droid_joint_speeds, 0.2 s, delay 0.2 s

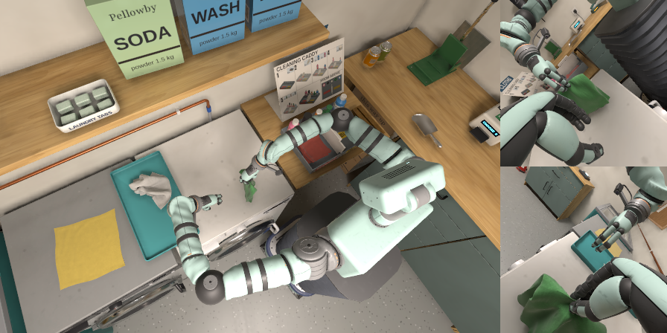R joints 97 14 -86 78 108 -46 9, 419 196 157, 0 2 -100, 11 99 2, 0, tips 12 31 105, 18 41 105, 4 41 106. L joints 58 89 -66 91 164 -83 -68, 417 368 156, 0 -9 -100, 3 100 -9, 30, tips 13 -18 104, 18 -60 105, 3 -61 105. Torso joints 300. Base. Camera 132 453 1234, 29 -26 -92, -59 -80 4

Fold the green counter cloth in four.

[0.00, 0.10, -0.17, 0.14, -0.05, 0.20, -0.02, 0.99, 0.000, 0.000, 0.000, 0.000, 0.000, 0.000, 0.000, 0.000, 0.000, 0.00, 0.00, 0.00, 0.00, 0.00, 0.00, 0.00, 0.62, 0.000, 0.000, 0.000, 0.000, 0.000, 0.000, 0.000, 0.000, 0.000, 0.000, 0.000, 0.000, 0.00]
